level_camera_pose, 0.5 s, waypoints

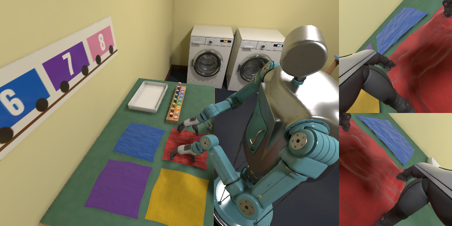R 124 804 722, -4 100 1, -98 -4 20, 96, tips 15 -12 123, 21 103 125, 4 106 125. L 81 804 533, -4 100 1, 98 4 -20, 96, tips 15 13 123, 21 -105 125, 4 -106 125. Base. Camera 818, 0 66 75, 100 -1 0
R531701431496600501402496520096t500500500i500500500m500500500 L520701383496600501598504480096t500500500i500500500m500500500 B500500500

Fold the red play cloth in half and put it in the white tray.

R529701431496600501402496520076t500516504i500487501m500492500 L519701384496600501598504480076t500480504i500510503m500506501
